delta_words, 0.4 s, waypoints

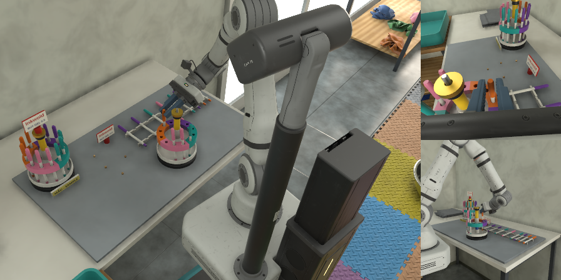R -90 862 985, -67 47 -57, -65 0 76, 16. Base. Camera 1033, 4 70 71, 100 -6 0

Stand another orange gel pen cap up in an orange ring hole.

R right 29 up 17 away 32 cw 3 tipright 5 open 6 B500500500
